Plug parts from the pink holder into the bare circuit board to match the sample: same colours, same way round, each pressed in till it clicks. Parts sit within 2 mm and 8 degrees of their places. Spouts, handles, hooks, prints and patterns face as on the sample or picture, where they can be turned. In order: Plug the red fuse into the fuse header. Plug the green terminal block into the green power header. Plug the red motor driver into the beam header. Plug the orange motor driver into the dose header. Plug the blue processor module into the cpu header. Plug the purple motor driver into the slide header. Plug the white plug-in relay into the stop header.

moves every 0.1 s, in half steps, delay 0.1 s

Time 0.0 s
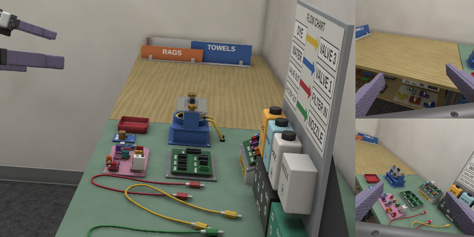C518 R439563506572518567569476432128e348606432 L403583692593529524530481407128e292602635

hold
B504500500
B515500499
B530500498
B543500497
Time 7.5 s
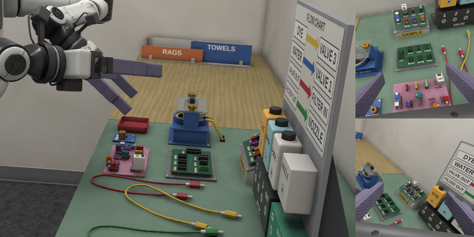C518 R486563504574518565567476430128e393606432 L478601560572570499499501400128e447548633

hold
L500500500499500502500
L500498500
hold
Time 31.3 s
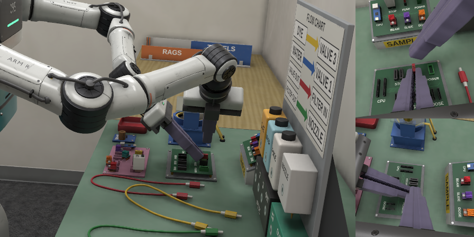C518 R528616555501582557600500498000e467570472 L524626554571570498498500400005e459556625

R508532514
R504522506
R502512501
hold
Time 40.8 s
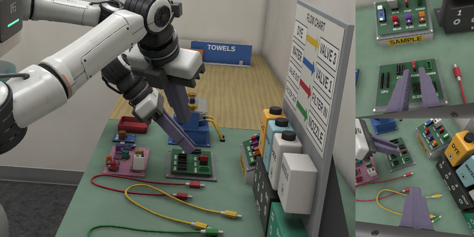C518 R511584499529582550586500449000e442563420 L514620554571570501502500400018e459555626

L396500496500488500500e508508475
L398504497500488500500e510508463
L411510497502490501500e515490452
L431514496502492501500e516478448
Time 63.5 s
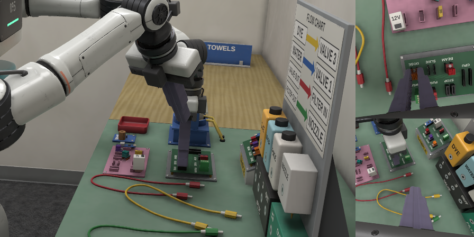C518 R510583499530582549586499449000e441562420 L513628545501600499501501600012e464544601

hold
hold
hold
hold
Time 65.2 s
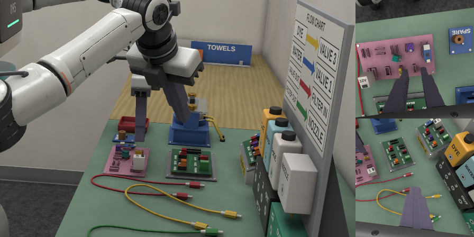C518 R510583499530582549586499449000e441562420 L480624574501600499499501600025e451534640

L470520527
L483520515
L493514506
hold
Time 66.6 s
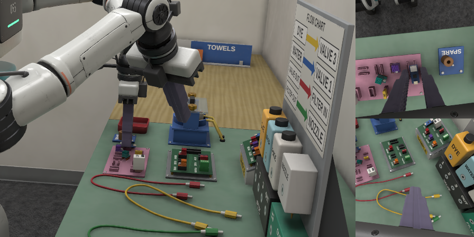C518 R510583499530582549586499449000e442562420 L476630578500600500497500600025e450537643

hold
L500500500500500500475
hold
hold
hold
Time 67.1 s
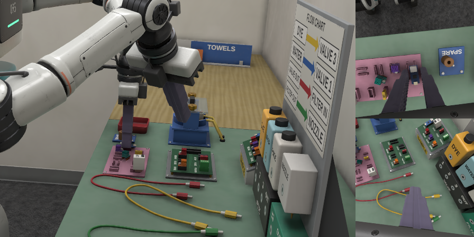C518 R510583499530582549586499449000e442562420 L476631578500600500497500600025e450537643

hold
hold
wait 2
L500488500
L503476499500494500500
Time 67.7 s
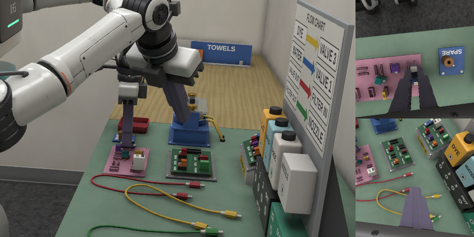C518 R510583499530582549586499449000e442562420 L476630578500600500497500600012e450536643

L513472499500466500500e498478499
L525474497500436500500
L536480495500418500500
L541486495500410500500
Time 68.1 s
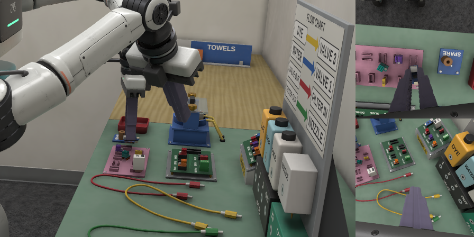C518 R510583499530582549586499449000e441562420 L481624578500600500457500590012e450533642

L545490496498406499500
L545492494499406497500e512496479
L547492495501408498500e514494475
L548494493500408500500e515496474
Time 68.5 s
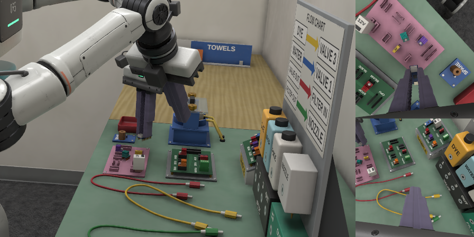C518 R510583499530582549586499449000e441562420 L490622577500600500412500548012e453532637

L548496493498408499500e511494477
L547496495499408497500
L549496496501408498500
L550500494500406500500
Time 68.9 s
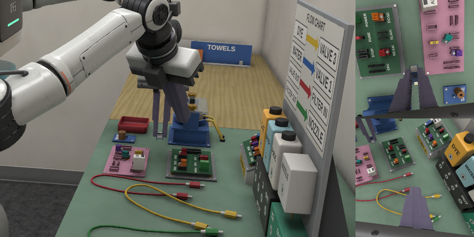C518 R510583499530582549586499449000e441562420 L500621575500600500402500480012e456532631

L550502494498406499500
L548502493499408497500
L547504495501408498500
L547506495500408500500
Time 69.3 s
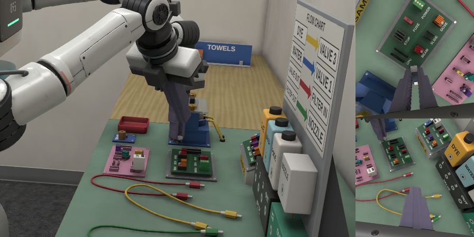C518 R510583499530582549586499449000e441562420 L512622574501600500446500416012e459534624

L545508494500416500500e512506459
L536510495501430498500
L525510497501456498500
L513512499498478499500
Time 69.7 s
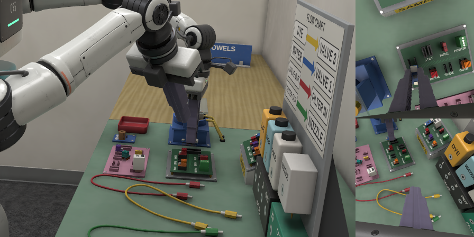C518 R510583499530582549586499449000e441562420 L520623573501600500492500400012e462536616

L506508500
hold
hold
hold
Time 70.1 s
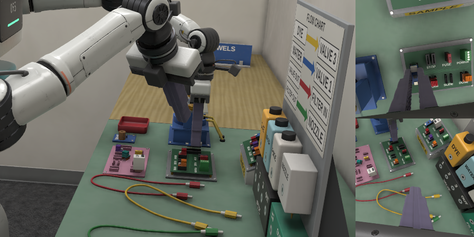C518 R510583499530582549586499449000e441562420 L521625573501600499498499400012e462537616

L501504498503498499500
L501508498
L500512500
L499514502
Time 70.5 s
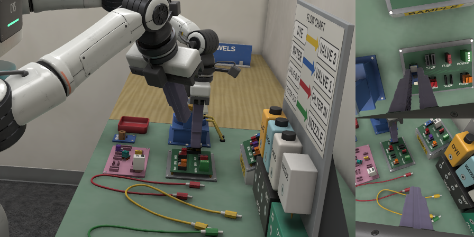C518 R510583499530582549586499449000e441562420 L521626573502600501499501400012e462537615

L498516499501498498500
L498518499500498496500
hold
hold
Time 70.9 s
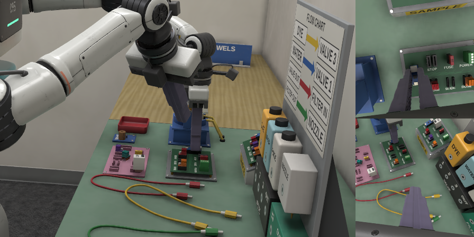C518 R510583499530582549586499449000e441562420 L521628573504600500500500400012e462537616

L496510499500502500500
hold
hold
L498504499
L500500500502500501513
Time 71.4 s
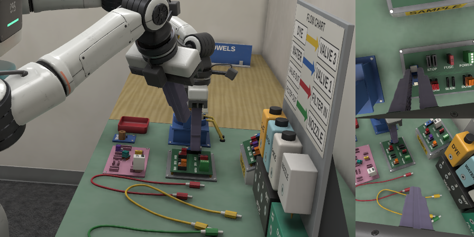C518 R510583499530582549586499449000e441562420 L521628573504600500500500400012e462537616

hold
hold
hold
L501498498
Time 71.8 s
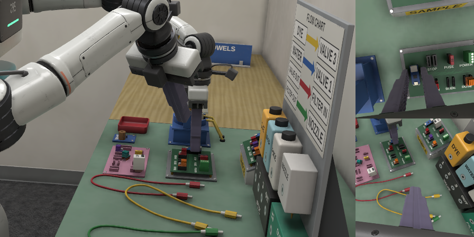C518 R510583499530582549586499449000e441562420 L521628573504600501500501400025e462537616

L496486499
L486476499
L460476497
L435482496499500502500
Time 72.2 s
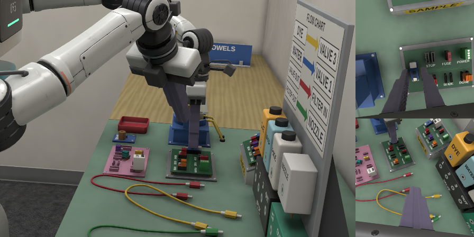C518 R510583499530582549586499449000e441562420 L515624572504600501500501400025e461533619

L418488496
L408492494499502504500
L404496492500502504500
L402498492500500504500e482470523
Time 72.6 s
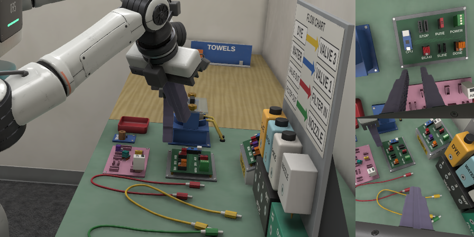C518 R510583499530582549586499449000e441562420 L498622571503600501499501400025e456527628

L404502492500500504500
L408506494
L422510495500502504500
L442512494
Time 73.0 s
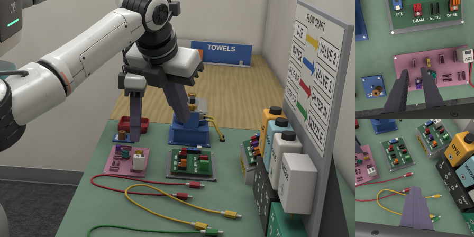C518 R510583499530582549586499449000e441562420 L478623570501600501498501400025e453522632

L460516497
L475516499499500502500
L487510499
hold
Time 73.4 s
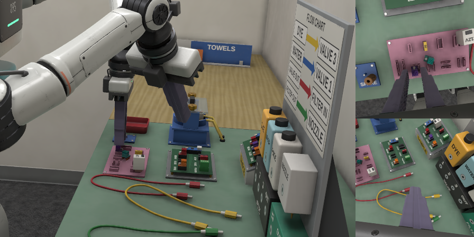C518 R510583499530582549586499449000e441562420 L472626569501600501498501400025e453523632

hold
L502508501499498502500
L502518501
L502518501
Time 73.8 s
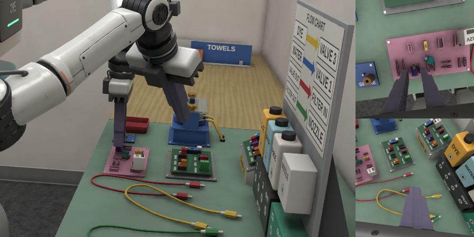C518 R510583499530582549586499449000e441562420 L472628569500600500499500400025e454524632

L501514498
L500510500
L500506500
L502502501
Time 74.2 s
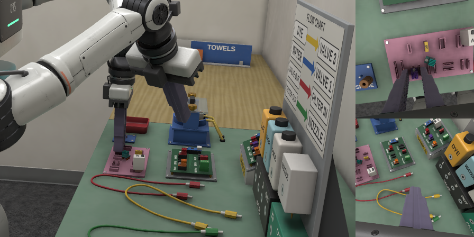C518 R510583499530582549586499449000e441562420 L472630569500600500499500400025e454526632

hold
L500500500500500500475
hold
hold
hold
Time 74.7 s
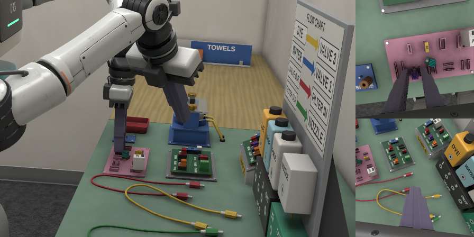C518 R510583499530582549586499449000e441562420 L472630569500600500499500400012e454526632

hold
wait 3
L500488500
L503474499500506500500
L512468496500534500500
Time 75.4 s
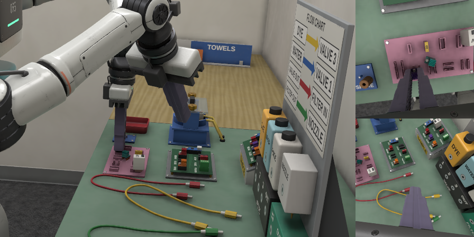C518 R510583499530582549586499449000e441562420 L473628569500600500498500400012e454524632

L523468492500566500500e500490496
L532474489500584500500e504496491
L537480487500592500500e507506488
L540488486500596500500e510514487
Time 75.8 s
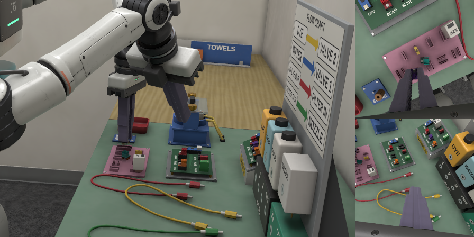C518 R510583499530582549586499449000e441562420 L478622567500600500450500413012e454524631

L543490484500596500500e512516485
L543492484500596500500e514518482
L543494484500596500500e512516481
L545496483499596497500e512518479
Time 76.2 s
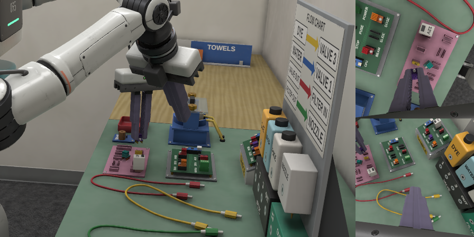C518 R510583499530582549586499449000e441562420 L487620564499600501405500468012e457528627

L545496483499596497500e511514478
L544498485500596500500
L545500483500596500500
L543502483501596498500
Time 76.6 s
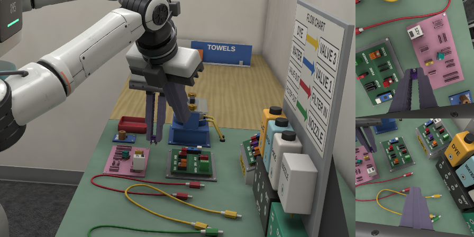C518 R510583499530582549586499449000e441562420 L497619560500600500408500539012e460532621

L544502485501596498500
L545506483501596498500
L543510483500596500500
L540514486500588500500
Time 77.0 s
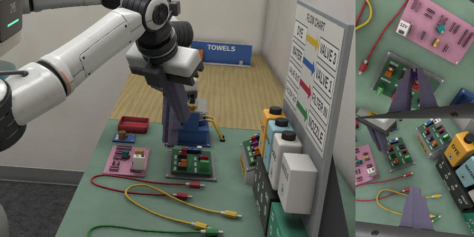C518 R510583499530582549586499449000e441562420 L507620557500600500457500590012e462538614

L532516489499574497500
L522518494499546497500
L512516496501518498500
hold
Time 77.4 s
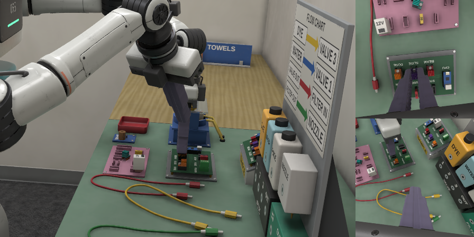C518 R510583499530582549586499449000e441562420 L513624555500600499501501600012e464542610

hold
L500500500
hold
hold
L500504500500502500500
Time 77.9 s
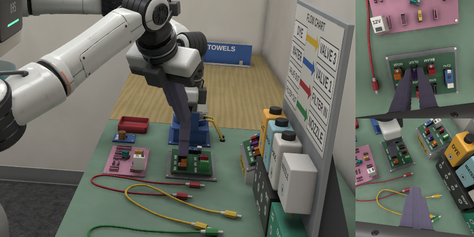C518 R510583499530582549586499449000e441562420 L513625554501600500501500600012e464542609

L500508500
L500510500
L499512502
L499516502
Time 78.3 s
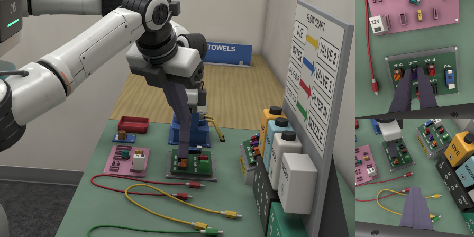C518 R510583499530582549586499449000e441562420 L513626554501600500502500600012e464543609

L499518502
L499516502
hold
hold
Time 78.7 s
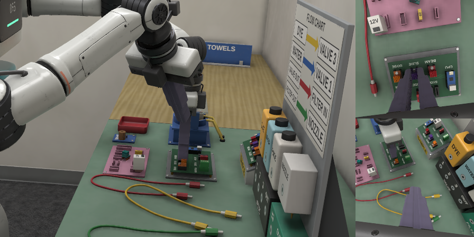C518 R510583499530582549586499449000e441562420 L513627554501600500502500600012e464544609

L499506502
L500502500500500500513
L500500500
hold
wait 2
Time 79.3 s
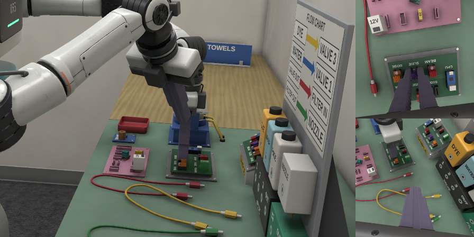C518 R510583499530582549586499449000e441562420 L513627554501600500502500600020e464543609

hold
L500498500
L500484500499500502500
L494468498499500504500
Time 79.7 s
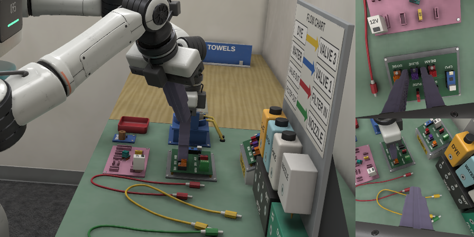C518 R510583499530582549586499449000e441562420 L513626554501600500502500600025e464543609

L472460485499498514500e501478487
L448464473501496526507
L434476466502494533500
L427486463501494535500
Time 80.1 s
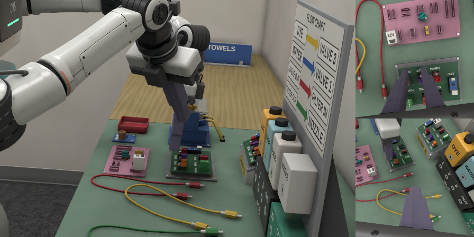C518 R510583499530582549586499449000e441562420 L503619549484599499499501600025e464540605

L430496464500494532500
L441504470498494527500
L459510479499496519500
L473514487499498513500
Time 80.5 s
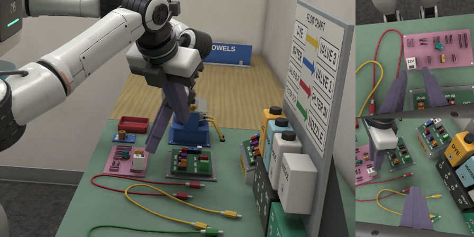C518 R510583499530582549586499449000e441562420 L490620543464593498495500600032e464545599

hold
L496504499
L500500500
L500500500
L500504500
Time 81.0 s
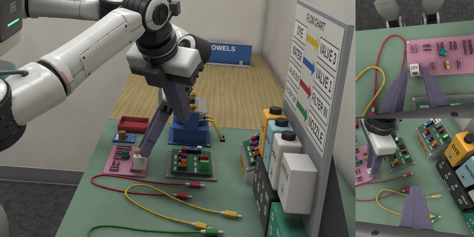C518 R510583499530582549586499449000e441562420 L489620542462593498495500600032e464546598

L500526500500502500500
L502546501
L502540501503502499500
L500522500
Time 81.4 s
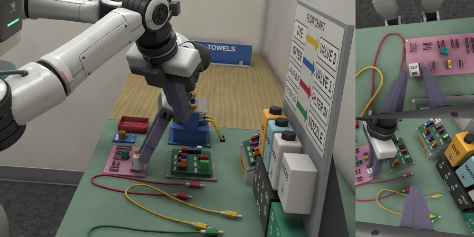C518 R510583499530582549586499449000e441562420 L489627542462593498495500600032e464550597

L498510499
L500508500
hold
hold
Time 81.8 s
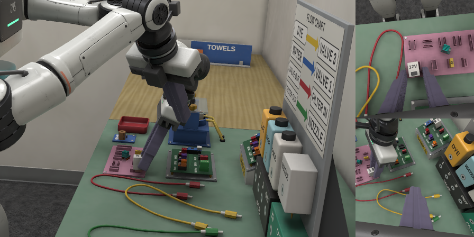C518 R510583499530582549586499449000e441562420 L489629542463593499496499600032e464551596

L500500500498500499468
hold
hold
hold
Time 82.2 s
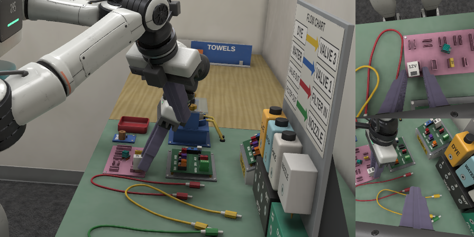C518 R510583499530582549586499449000e441562420 L489629542463593498496500600022e464551597

hold
hold
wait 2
R505506510503496499500 L500486500
R508512523505492498500 L502474501500494500500
